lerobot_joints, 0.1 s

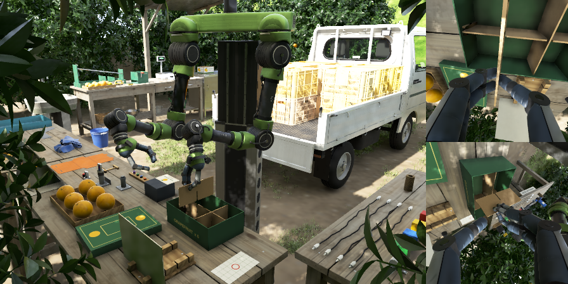R joints 17 8 107 35 -101 -153, 476 -187 1095, -30 72 -63, -85 10 51, 30, tips 0 -24 146, 12 23 147, -12 23 147. L joints -42 2 107 -38 -103 -80, 444 -19 1007, 19 -20 -96, 44 89 -10, 0, tips 0 9 144, 12 -5 146, -12 -5 146. Torso joints 783. Base. Camera 1523 578 1590, -87 -39 -30, -41 91 -1
{"right_j1.pos": 16.6, "right_j2.pos": 8.4, "right_j3.pos": 107.2, "right_j4.pos": 34.7, "right_j5.pos": -101.5, "right_j6.pos": -152.9, "right_grip.pos": 24, "right_thumb_x.pos": 0.0, "right_thumb_y.pos": -24.0, "right_thumb_z.pos": 145.6, "right_index_x.pos": 11.5, "right_index_y.pos": 22.6, "right_index_z.pos": 146.5, "right_middle_x.pos": -11.5, "right_middle_y.pos": 23.0, "right_middle_z.pos": 146.7, "left_j1.pos": -41.6, "left_j2.pos": 2.1, "left_j3.pos": 107.4, "left_j4.pos": -37.8, "left_j5.pos": -103.0, "left_j6.pos": -79.7, "left_grip.pos": 0, "left_thumb_x.pos": 0.0, "left_thumb_y.pos": 8.8, "left_thumb_z.pos": 144.4, "left_index_x.pos": 11.5, "left_index_y.pos": -5.2, "left_index_z.pos": 146.2, "left_middle_x.pos": -11.5, "left_middle_y.pos": -5.4, "left_middle_z.pos": 145.6, "t1.pos": 782.7, "forward.pos": 0.0, "left.pos": 0.0, "turn_left.pos": 0.0}

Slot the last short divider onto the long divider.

{"right_j1.pos": 16.6, "right_j2.pos": 8.4, "right_j3.pos": 107.2, "right_j4.pos": 34.7, "right_j5.pos": -101.5, "right_j6.pos": -152.9, "right_grip.pos": 24, "right_thumb_x.pos": 0.0, "right_thumb_y.pos": -25.1, "right_thumb_z.pos": 144.9, "right_index_x.pos": 11.5, "right_index_y.pos": 22.7, "right_index_z.pos": 146.5, "right_middle_x.pos": -11.5, "right_middle_y.pos": 23.7, "right_middle_z.pos": 146.8, "left_j1.pos": -41.6, "left_j2.pos": 1.4, "left_j3.pos": 107.8, "left_j4.pos": -37.1, "left_j5.pos": -100.6, "left_j6.pos": -82.7, "left_grip.pos": 0, "left_thumb_x.pos": 0.0, "left_thumb_y.pos": -9.2, "left_thumb_z.pos": 135.3, "left_index_x.pos": 11.5, "left_index_y.pos": 12.2, "left_index_z.pos": 137.4, "left_middle_x.pos": -11.5, "left_middle_y.pos": 8.5, "left_middle_z.pos": 138.8, "t1.pos": 782.7, "forward.pos": 0.0, "left.pos": 0.1, "turn_left.pos": 0.0}
